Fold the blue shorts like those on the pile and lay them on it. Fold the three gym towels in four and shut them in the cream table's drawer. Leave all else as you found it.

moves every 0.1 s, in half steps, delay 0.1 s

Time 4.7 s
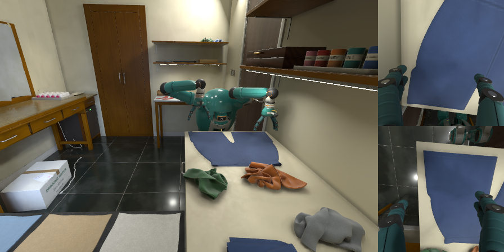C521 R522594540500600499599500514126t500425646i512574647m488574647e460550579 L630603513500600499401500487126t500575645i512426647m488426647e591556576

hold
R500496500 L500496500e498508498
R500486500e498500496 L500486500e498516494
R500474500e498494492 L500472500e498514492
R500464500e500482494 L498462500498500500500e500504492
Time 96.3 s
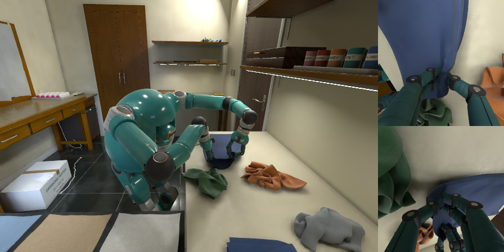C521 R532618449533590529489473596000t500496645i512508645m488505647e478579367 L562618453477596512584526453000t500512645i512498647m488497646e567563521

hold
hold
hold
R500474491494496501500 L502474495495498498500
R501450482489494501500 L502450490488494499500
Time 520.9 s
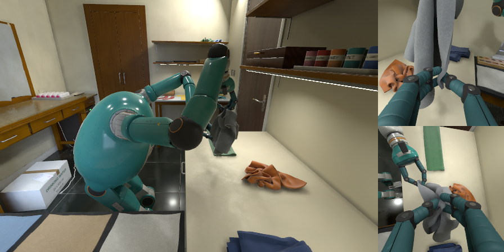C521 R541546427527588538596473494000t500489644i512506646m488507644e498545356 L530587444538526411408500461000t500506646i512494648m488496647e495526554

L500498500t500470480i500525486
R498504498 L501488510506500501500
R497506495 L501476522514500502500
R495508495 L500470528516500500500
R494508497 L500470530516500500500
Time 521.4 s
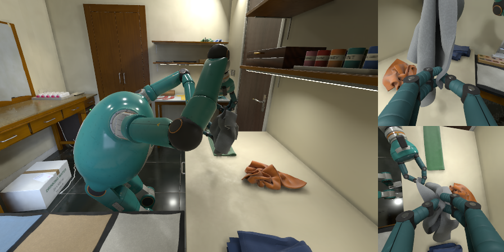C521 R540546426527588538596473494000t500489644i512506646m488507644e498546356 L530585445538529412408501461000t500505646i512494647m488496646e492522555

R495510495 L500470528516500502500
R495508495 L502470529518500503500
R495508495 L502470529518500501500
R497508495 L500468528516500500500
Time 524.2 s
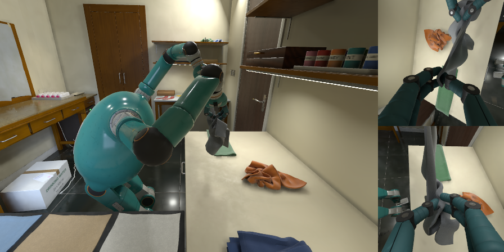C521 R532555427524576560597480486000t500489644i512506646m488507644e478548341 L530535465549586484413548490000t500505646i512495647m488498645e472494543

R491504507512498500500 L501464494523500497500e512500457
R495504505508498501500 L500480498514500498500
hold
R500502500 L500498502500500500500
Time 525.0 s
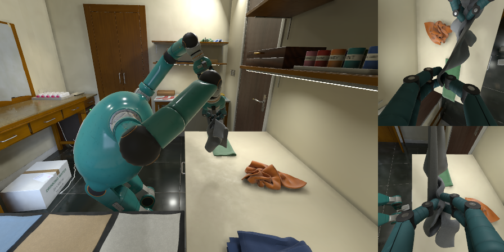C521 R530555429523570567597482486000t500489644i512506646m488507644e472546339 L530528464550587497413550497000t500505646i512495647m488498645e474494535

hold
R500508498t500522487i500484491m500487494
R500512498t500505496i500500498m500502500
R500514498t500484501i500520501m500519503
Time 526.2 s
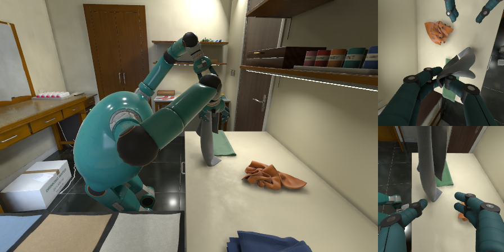C521 R530558429523571567597482486051t500465645i512534647m488533646e471546339 L530528464550587496413550497000t500505646i512495647m488498645e474494535

R500500498
R496504489502500500500e489508494 L500498500
R491508480504500501500 L500496498
R489512476504500503500 L501494496e506506499
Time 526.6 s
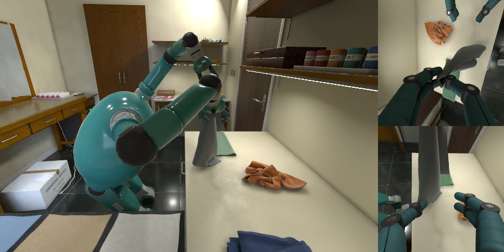C521 R530558428523570567597482486051t500465645i512534646m488533646e470546338 L530528465550587496413550497000t500505646i512495647m488498645e474494535

R488512470506500503500 L501490496500500498500e510506499
R487516466508502503500 L500492498e508506499
R485518461508502503500 L500492498e507506497
R484516459508500503500 L501490496500500498500e507506495
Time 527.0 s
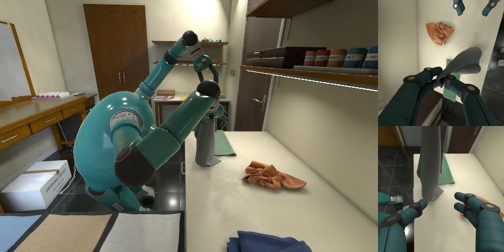C521 R528561422522567570597484484051t500465645i512534646m488533646e469560335 L530526464550586496414550497000t500505646i512495647m488498645e476495534

R484516459508500503500 L499488496e507506495
R485518461506500503500 L499490496e509506495
R485518461506500503500 L501492496500500498500e509506495
R485516461508502503500 L501490496e507506495
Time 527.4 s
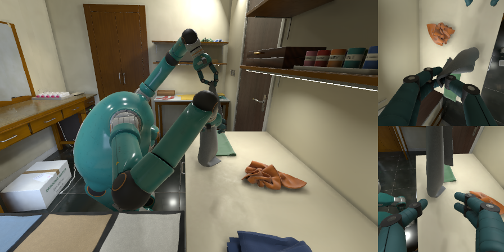C521 R524565413521564574598487483051t500465645i512534646m488533646e465575335 L530524463551586496414551497000t500505646i512495647m488498645e478496533

R486516460507502505500 L500490498e507506495
R485516461505500505500 L501488496e505504495
R483516461506500503500 L500490498500500498500e503502494
R485516461508500503500 L500492498
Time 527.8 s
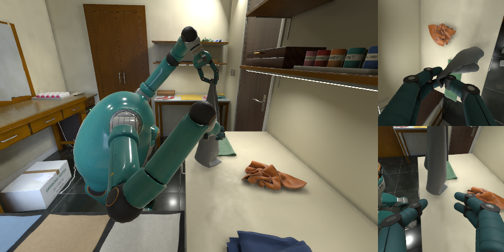C521 R521568404521560577598491481051t500465645i512534646m488533646e460585335 L530522462552585496415552497000t500505646i512495647m488498645e479497532

R490510474
hold
L500500500
hold
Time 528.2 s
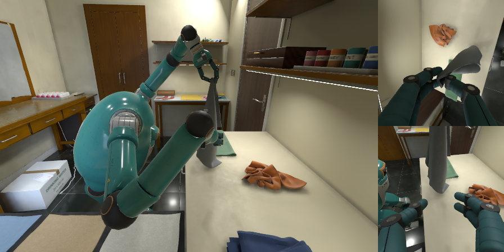C521 R518571398520557579598493481051t500465645i512534646m488533646e457590335 L530521462553585496415552497000t500505646i512495647m488498645e479497532

hold
hold
hold
L500500498
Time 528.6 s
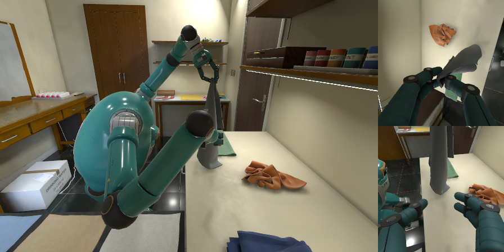C521 R518571399520558579598493481051t500465645i512534646m488533646e457590335 L530521462553585496415552497000t500505646i512495647m488498645e479497532

hold
hold
hold
hold
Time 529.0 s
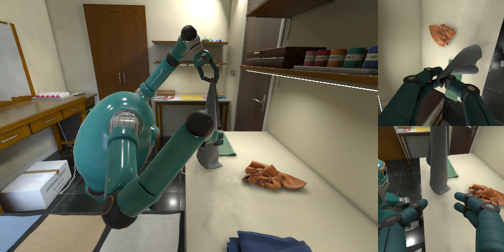C521 R518571399520558579598493481051t500465645i512534646m488533646e457590335 L530521462553585496415552497000t500505646i512495647m488498645e479497531

hold
hold
hold
hold
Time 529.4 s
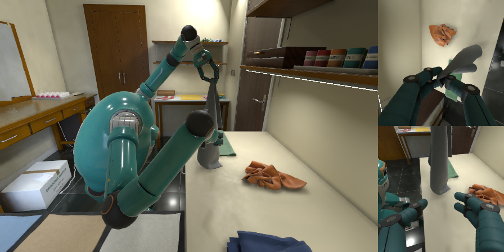C521 R518571399520558579598493481051t500465645i512534646m488533646e457590335 L530521462553585496415552497000t500505646i512495647m488498645e479497531

hold
hold
hold
hold
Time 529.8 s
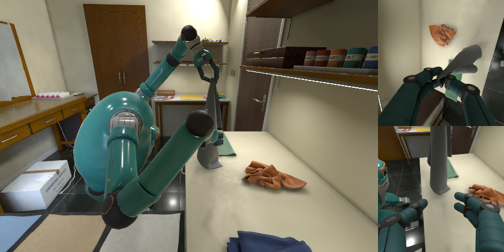C521 R518571399520558579598493481051t500465645i512534646m488533646e457590335 L530521462553585496415552497000t500505646i512495647m488498645e479497531

hold
hold
hold
hold
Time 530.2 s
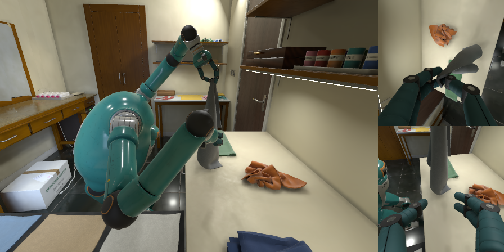C521 R518571399520558579598493481051t500465645i512534646m488533646e457590335 L530521462553585496415552497000t500505646i512495647m488498645e479497531

hold
hold
hold
hold
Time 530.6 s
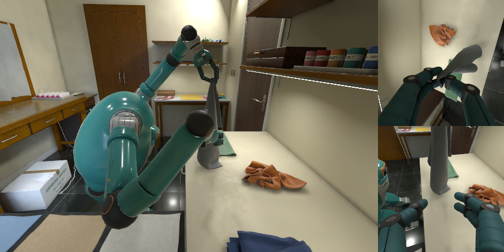C521 R518571399520558579598493481051t500465645i512534646m488533646e457590335 L530521462553585496415552497000t500505646i512495647m488498645e479497531

hold
hold
hold
hold
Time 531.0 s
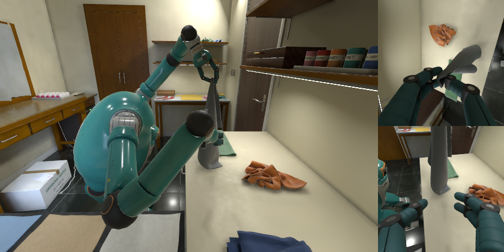C521 R518571399520558579598493481051t500465645i512534646m488533646e457590335 L530521462553585496415552497000t500505646i512495647m488498645e479497531

hold
hold
hold
hold
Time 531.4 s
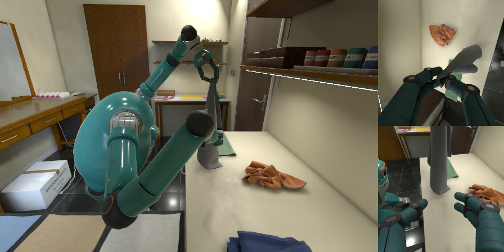C521 R518571399520558579598493481051t500465645i512534646m488533646e457590335 L530521462553585496415552497000t500505646i512495647m488498645e479497531

hold
hold
hold
hold
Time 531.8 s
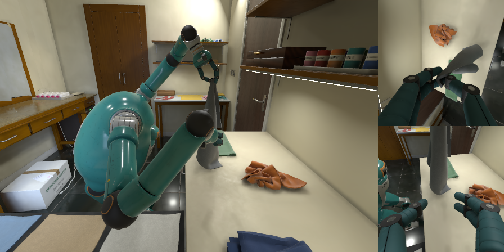C521 R518571399520558579598493481051t500465645i512534646m488533646e457590335 L530521462553585496415552497000t500505646i512495647m488498645e479497531

hold
hold
hold
hold
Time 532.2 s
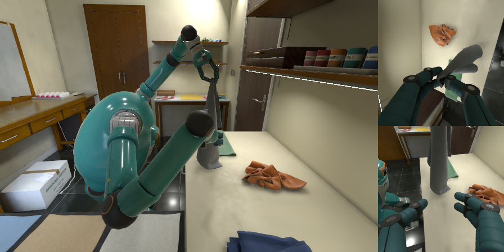C521 R518571399520558579598493481051t500465645i512534646m488533646e457590335 L530521462553585496415552497000t500505646i512495647m488498645e479497531

hold
hold
hold
hold
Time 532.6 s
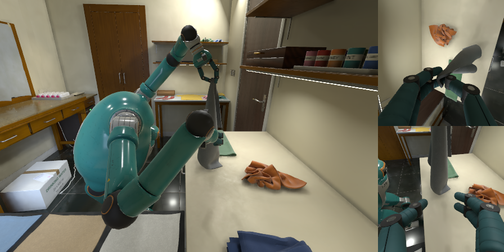C521 R518571399520558579598493481051t500465645i512534646m488533646e457590335 L530521462553585496415552497000t500505646i512495647m488498645e479497531

hold
L504474499
L508452497
L507456495496494501500
L505470497493488503500
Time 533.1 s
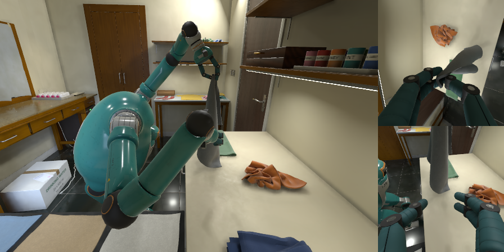C521 R518571399520558579598493481051t500465645i512534646m488533646e457590335 L531516462552585496415552497000t500505646i512495647m488498645e478496529

L504476499491484505500
L504478499491484505500
L504486499492482503500
L502496498490480501500
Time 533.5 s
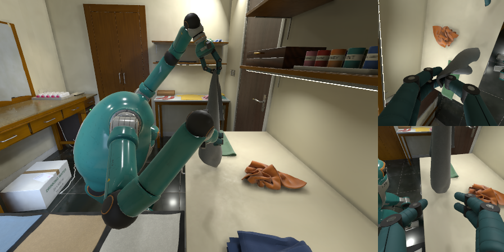C521 R518571399520558579598493481051t500465645i512534646m488533646e457590335 L532510461550587496414549485000t500505646i512495647m488498645e477495524

L502500500490480501500
L502500500490482501500
L500500500490482503500
L500500500490480503500
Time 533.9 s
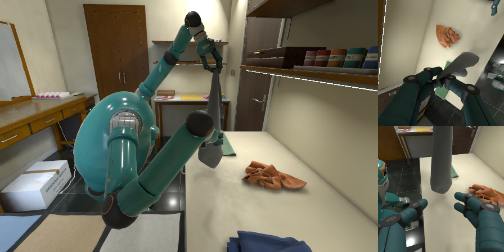C521 R518571399520558579598493481051t500465645i512534646m488533646e457590335 L532509461549587497417546469000t500505646i512495647m488498645e476495522

L500500500490480503500
L500500500490482501500
L500500500488482500500
L500498500488480502500
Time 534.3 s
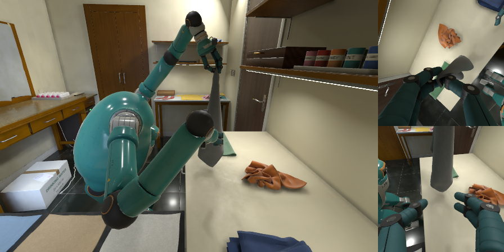C521 R518571399520558579598493481051t500465645i512534646m488533646e457590335 L532509461548587497422542454000t500505646i512495647m488498645e476495522

L502498500490480503500
L502500498490480503500
L500500498490480501500
L500500500490480501500
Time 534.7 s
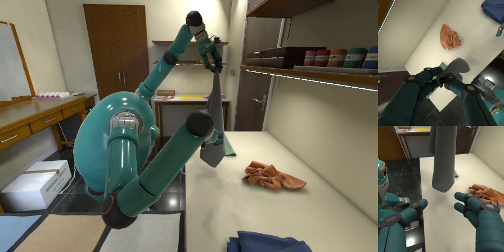C521 R518571399520558579598493481051t500465645i512534646m488533646e457590335 L533509461547588496429536439000t500504646i512495647m488498645e476495521

L500500500490482503500
L502500500490482503500
L502500500492480503500
L500500498492480501500
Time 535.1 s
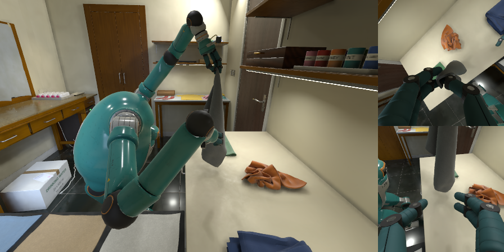C521 R518571399520558579598493481051t500465645i512534646m488533646e457590335 L533509461547588496437530429000t500504646i512495647m488499645e476495521

L498500498490480501500
L500498500490482501500
L502498500490482503500
L502500500490480503500
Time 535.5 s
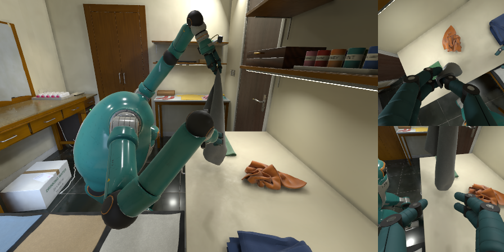C521 R518571399520558579598493481051t500465645i512534646m488533646e457590335 L533509460546589497449523417000t500504646i512495647m488499645e476495520

L500500500490480503500
L500498500490480501500
L500500500490480501500
L500500500492480501500
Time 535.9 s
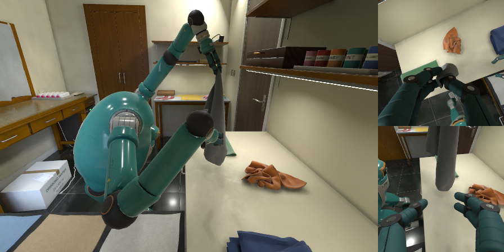C521 R518571399520558579598493481051t500465645i512534646m488533646e457590335 L533509460545589496462516409000t500504646i512495647m488499645e476495519

L502500500492480503500
L502500498490480503500
L500500498490482503500e494496497
L500500500490482501500
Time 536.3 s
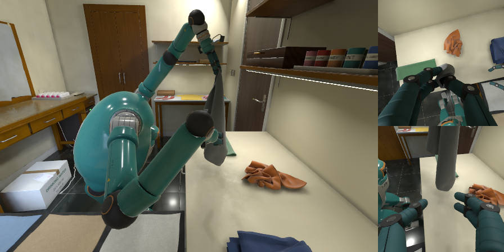C521 R518571399520558579598493481051t500465645i512534646m488533646e457590335 L533509460544590497474510404000t500504646i512495647m488499645e476495518

L500498500490480501500t500472481
L500500500490480503500
L500500498492480503500
L502500500492480501500
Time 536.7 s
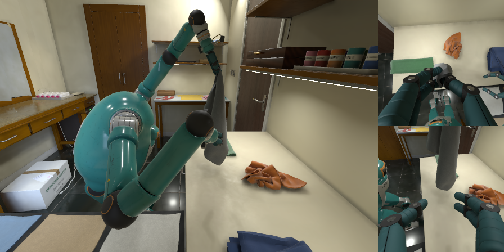C521 R518571399520558579598493481051t500465645i512534646m488533646e457590335 L533509460544590496488502401000t500504646i512495647m488499645e475494518

L500500500492480501500
L500498500490480503500
L500498498490480503500
L502500500492480501500
